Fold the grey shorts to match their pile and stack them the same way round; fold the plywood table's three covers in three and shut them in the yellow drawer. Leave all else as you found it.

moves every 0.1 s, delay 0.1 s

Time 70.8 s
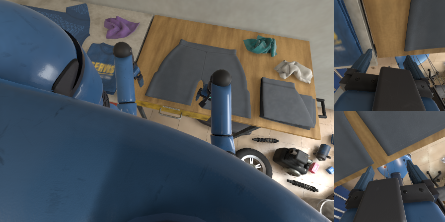C569 R551685332500600500586500450094e551645254 L452684365500600500586500450094e457650289 E530570

hold
E510493
E534475
E566450
E597427
E618412
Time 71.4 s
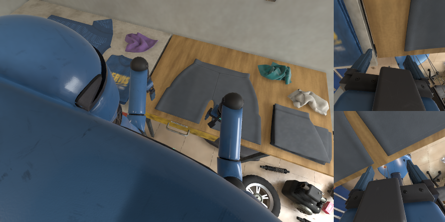C561 R567687319500600500576500435094e553646243 L475686369500600500576500435094e467652293 E541562

E623408
E612416
E586436
E551462
hold
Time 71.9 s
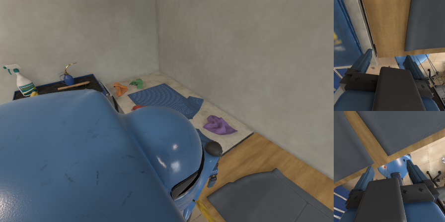C535 R602695259500600500525500403094e547654204 L556694352500600500525500403094e506659295 E576536

hold
hold
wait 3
E498500
E483503
E458508
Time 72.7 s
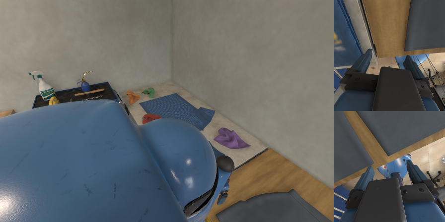C534 R603695256500600500522500403094e546655203 L559694351500600500522500402094e508660295 E577534

E426514
E396519
E371524
E355527
E349528
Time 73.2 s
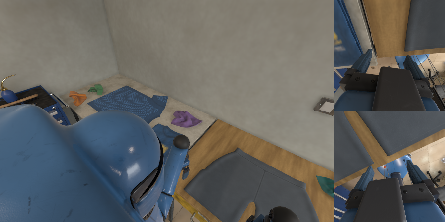C539 R578694304500600500566500425094e554653230 L494692366500600500566500425094e475658292 E548540

E353527
E368524
E391520
E422515
E455509
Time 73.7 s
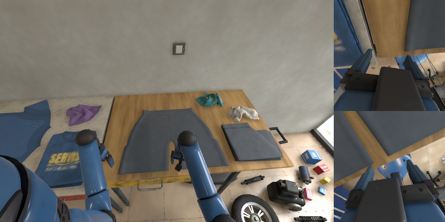C547 R508691340500600500599500489094e540650269 L404690329500600500599500489094e440656262 E506548

hold
hold
hold
hold
hold
hold
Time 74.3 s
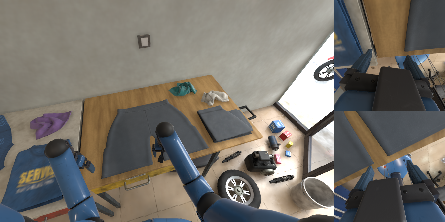C548 R496691340500600500600500500094e536650273 L394690319500600500600500500094e437655256 E500549

E498499
E483496
E458492
E426486
E396481
E371476
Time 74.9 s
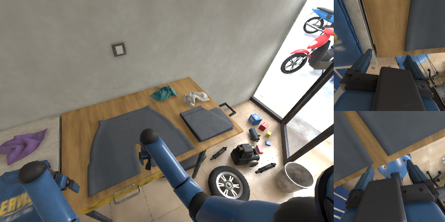C546 R474691337500600500598500521094e527651280 L379690294500600500598500521094e434656242 E488546

E355473
E349472
E354473
E368476
E391480
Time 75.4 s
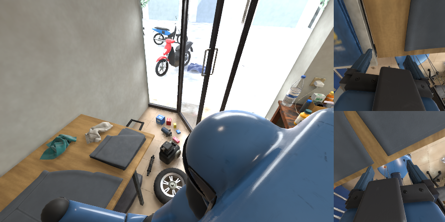C538 R407694287500600500554500584094e485654284 L370693190500600500554500584094e446659192 E443538

E421486
E455492
hold
hold
hold
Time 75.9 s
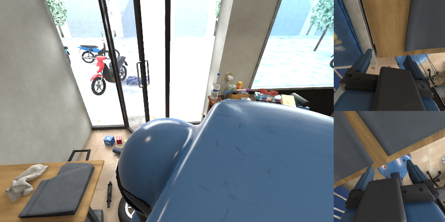C534 R393695252500600500522500598094e467655276 L392694148500600500522500598094e462660176 E423534

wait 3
E502500
E517505
E542513
E574522
E605531
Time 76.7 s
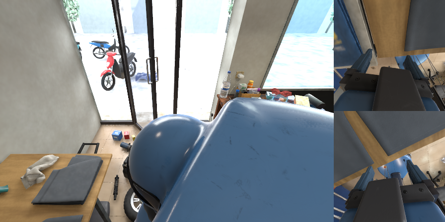C536 R396695263500600500532500595094e472654279 L384694159500600500532500595094e457659180 E429536

E629538
E644543
E650544
E646543
E632539
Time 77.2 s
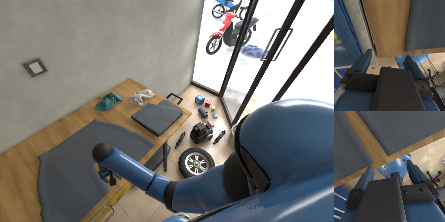C548 R444691326500600500587500549094e512650286 L366690257500600500587500549094e434655223 E471549

E609533
E579523
E545513
hold
hold
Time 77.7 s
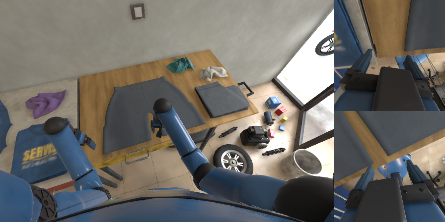C556 R495688342500600500600500502094e535648276 L393687319500600500600500501094e437653257 E499557

hold
hold
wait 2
B501500501
B504500507
B510501517
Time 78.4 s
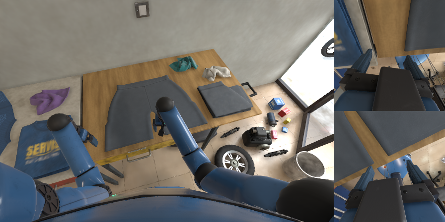C557 R496688343500600500600500500094e536648276 L394687321500600500600500500094e437653258 E500557

B516502527
R499501502 B522502537
B527502546
B532503553
B534504556
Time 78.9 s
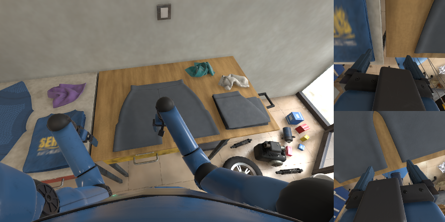C557 R496688342500600500600500500094e536648275 L394687321500600500600500500094e437653258 E500557

B534504558
B534504559
B533504557
B531504552
B527503546
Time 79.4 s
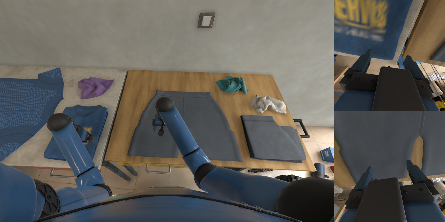C557 R496688342500600500600500500094e537648273 L394687320500600500600500500094e438653257 E500557

B522502538
B516501528
B510501517
hold
hold
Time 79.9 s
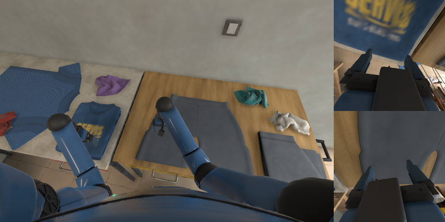C557 R496688342500600500600500500094e536648274 L394687320500600500600500500094e438653257 E500557

hold
hold
hold
hold
hold
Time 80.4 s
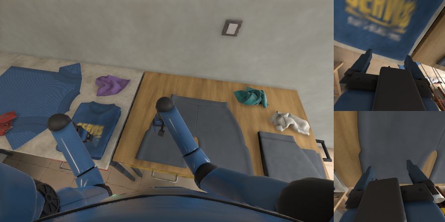C557 R496688342500600500600500500094e536648275 L394687321500600500600500500094e437653258 E500557

hold
R500499499500500500497 L500499500
R499500498 L500497504501498500500
R497500498500500500494 L500495509502496500500
R495500496500501500500 L499493515504493500500
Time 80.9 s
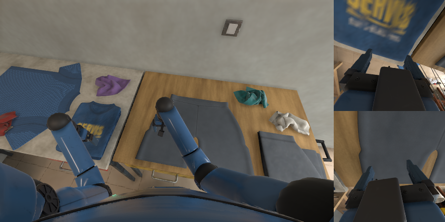C557 R496688342500600500600500500094e536648275 L394687322500600501600500502094e437653259 E500557

R493500493500502500496 L499490521505491501500
R490500491 L498488525505490501500
R488500489500502500496 L498488528506490500500
R487501488 L498489528506492500500
R486501487500502500497 L498490527505495501495
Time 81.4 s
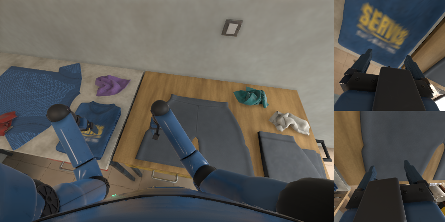C557 R490689337500600500600500497081e534648273 L393680337498599511598500521094e433651266 E500557

R484501485500503500500 L498492527504498501500
R483501484500503500497 L498493526504500500490
R483500484500503501500 L498493527504501500500
R482500484500503501497 L498494529504502501495
R482501484500503500500 L497494531504502501500
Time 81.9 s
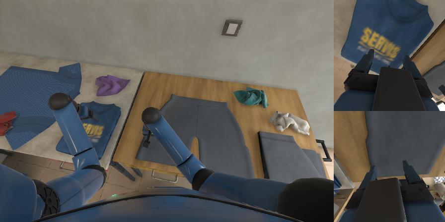C557 R481689329500600500600500492072e533649270 L392677350497598518598499522079e430648274 E500557

R482501484500503500496 L497494532504502501496
R482500484499503500500 L497494532504503501500
R483500484499503500497 L497494532504503501495
R484501485500502500500 L497494530504503500500
R485501486500502500497 L497495528504503500495
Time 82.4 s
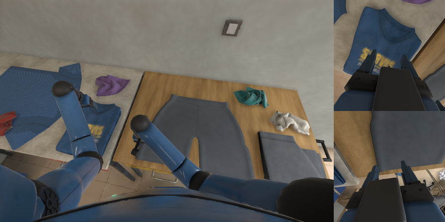C557 R471690319500600500599500486065e529648268 L390674370497597525599499516070e425642287 E500557

R486500487500502501500 L497495527503502501500
R488500489500502501497 L498495524503502501495
R491501491500502500500 L498496520503502501500
R492500492500501500496 L498498516502502500495
R494500494500501500500 L499498511
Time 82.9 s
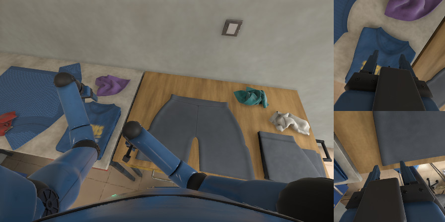C557 R464690313500600500598500482055e527648266 L389672383497595530599500512055e423637295 E500557

R496500497 L499498507501501500500
hold
hold
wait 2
L500501500
R500505500e500505500 L500505500e501506500
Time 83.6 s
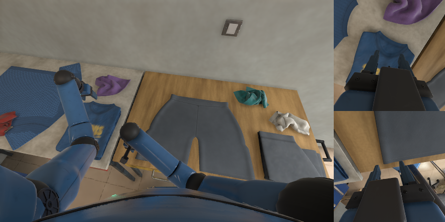C557 R463690313500600500598500482055e526648266 L389671385497595531599500511055e422636296 E500557

R500513500e500513500 L500512500e501514500
R500518499e500519500 L500518500e500520500
R500518500e500520500 L500519500e500520500
R500514500e500515500 L500514500e500515500
R500506500
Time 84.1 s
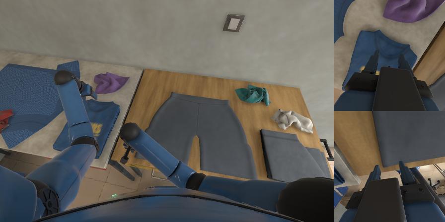C557 R463690312500600500598500482055e526648266 L389672384497595531599500511055e422636296 E500557

hold
hold
hold
L500501500
hold
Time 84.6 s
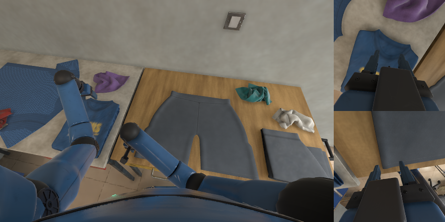C557 R463690313500600500598500482055e526648266 L388671385497595531599500511055e422636296 E500557

R500502500
R500505499
R500509498
R499511498
R499513498
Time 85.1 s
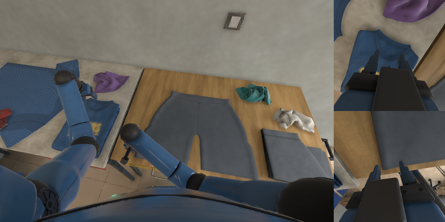C557 R463692312500600500598500482055e527648266 L388672385497595531599500511055e422636296 E500557

R499513498
R500512499
R500509500
R500507500
R500505500
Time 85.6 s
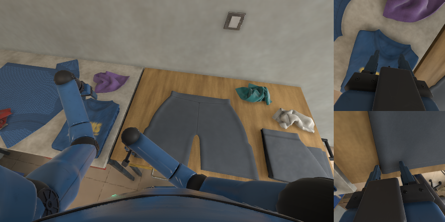C557 R463699312500600500598500482055e527648265 L389672385497595531599500511055e422636296 E500557

R500504499
R500505500
R500506500499500501500
hold
hold
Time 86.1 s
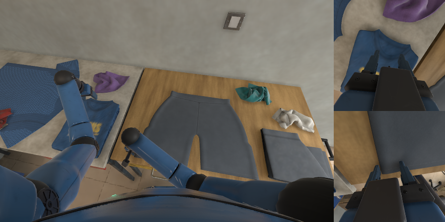C557 R462700312500600500598499482055e527648266 L388672385497595531599500511055e422636297 E500557

R500505500500500501490
R500505500500500501490
R500505499500500501490
hold
hold
R499505500500500501504
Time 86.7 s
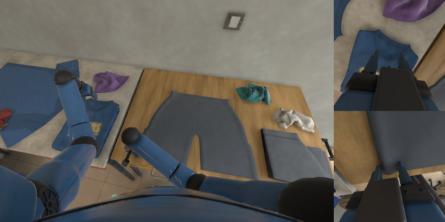C557 R462700312501600499598499481045e527648266 L388671385497595531599500511055e422636296 E500557

R499505500500500501497
R501505500
R503505499500500501490
R504505499500500501490
R504505499501500501490
R503505499501500501490
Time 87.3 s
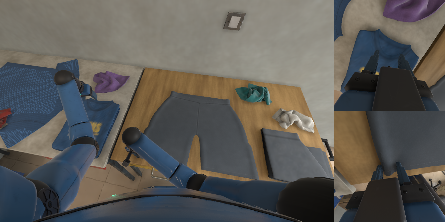C557 R463700312501600499598499481039e527648266 L388672385497595531599500511055e422636296 E500557

R504505499500500500490
R504505499499500500490
R504505499500500501490
R503505499500500501490
R504505499500500500490
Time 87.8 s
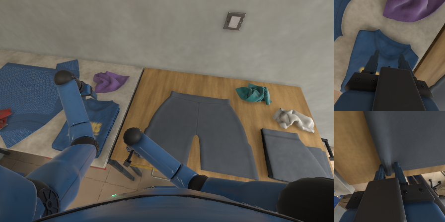C557 R464700311500600500598500481029e529649265 L388672385497595531599500511055e422636296 E500557

R504505499500500500490
R503504499500500501490
R504504498500500501491
R504504498500500500494
R504504499500500500494
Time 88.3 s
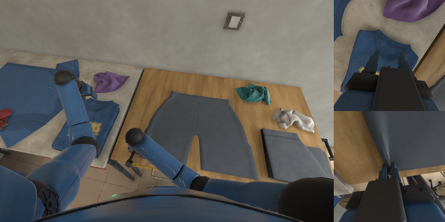C557 R466700311499600500598500481011e530649264 L388672385497595531599500511055e422636296 E500557

R504504499500500500495
R503504499500500500495
R503504499500500499495
hold
hold
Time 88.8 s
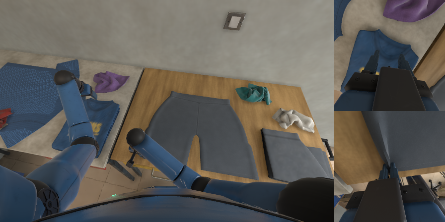C557 R467700311500600500598500482009e531650264 L388672385497595531599500511055e422636296 E500557

R502501499500500502500
R503498499500500504500
R505492499501501506500
R505487499502501507500
R505486499502500509500
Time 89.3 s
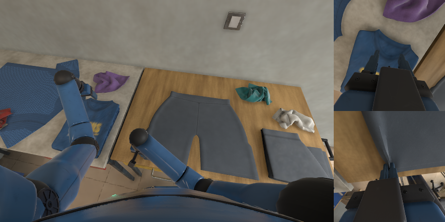C557 R469697310493600501598507481005e536651260 L388672384497595531599500511055e422636296 E500557

R506487499502500510500
R507488499502500510500
R508489499502500511490
R510489499502500512500
R512489498502500513500
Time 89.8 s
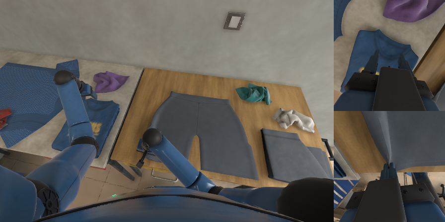C557 R473690310473596505594527482005e546653253 L389672385497595531599499511055e422636296 E500557

R514490498502500514500
R515491498503500515500
R515491498503500515500
R515492498503500514500
R514495498503500513500
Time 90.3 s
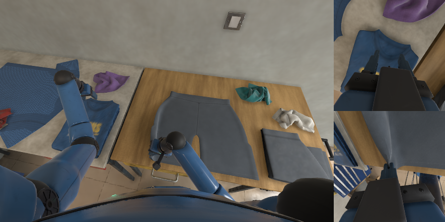C557 R480685309448585509583553484004e558653240 L388672385497595531599500511055e422636296 E500557

R514497498503500513500
R514498498502501512500
R514499498502500511500
R514500498502500511500
R514501497502500512500
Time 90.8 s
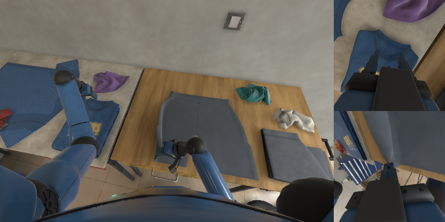C557 R488683308431572513570570486004e561651229 L388672385497595531599500511055e422636296 E500557

R515501497503500512500
R516500498503500512500
R515500498502500511500
R514501498501500510500
R513500498501500510500
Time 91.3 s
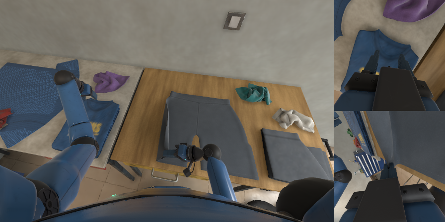C557 R497684307416552516551585490004e555649218 L388672385497595531599500511055e422636296 E500557

R512500498502500509500
R510500498502500507500
R508500499501500506500
R506500499500500504500
R504499499501500503500
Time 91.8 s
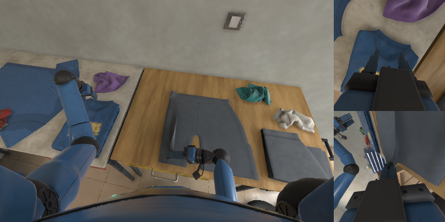C557 R503684306410539517538592492004e550649218 L388672385497595531599500511055e422636296 E500557

hold
hold
hold
hold
R498500500 B500499499
R496500500 B500498497
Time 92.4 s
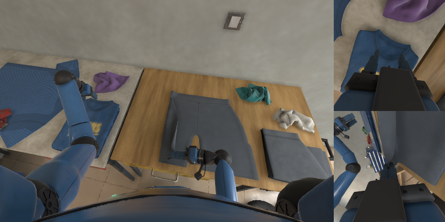C557 R503683306409537517537593493004e550649217 L389672385497595531599500511055e422636296 E500557

R494500500500499500500 B500497496
R493500500 B500495495
R490500499500498501500 B501493493
R488499499500498501500 B501492491
R487499500500498500500 B500492489
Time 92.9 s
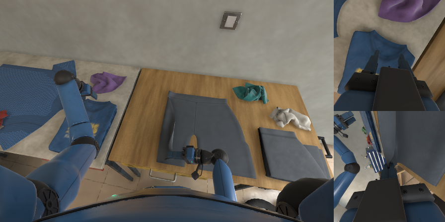C557 R500684306409537515537593494004e552649218 L389672385497595531599499511055e422636296 E500557

R485499499500498500500 B500491488
R482499498500497500500 B501489487
R480500498500497500500 B501488486
R480500499500497501500 B501487484
R479500498500497501500 B501486483
